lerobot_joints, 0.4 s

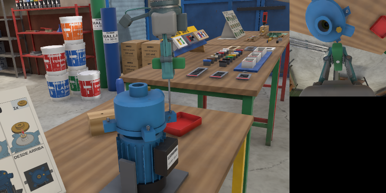R joints -9 103 146 146 -1 -105 170, 768 114 305, -3 -2 -100, 33 -94 1, 20. Torso joints 612. Base. Camera 490 680 451, 50 -81 -31, -86 -51 -5
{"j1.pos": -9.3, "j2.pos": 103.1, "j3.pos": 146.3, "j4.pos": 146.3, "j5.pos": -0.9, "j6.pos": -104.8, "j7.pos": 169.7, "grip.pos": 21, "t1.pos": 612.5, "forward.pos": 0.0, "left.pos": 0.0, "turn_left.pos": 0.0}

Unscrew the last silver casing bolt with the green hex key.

{"j1.pos": -9.3, "j2.pos": 102.7, "j3.pos": 145.8, "j4.pos": 145.8, "j5.pos": -0.9, "j6.pos": -104.4, "j7.pos": 169.6, "grip.pos": 11, "t1.pos": 612.7, "forward.pos": 0.0, "left.pos": 0.1, "turn_left.pos": 0.0}
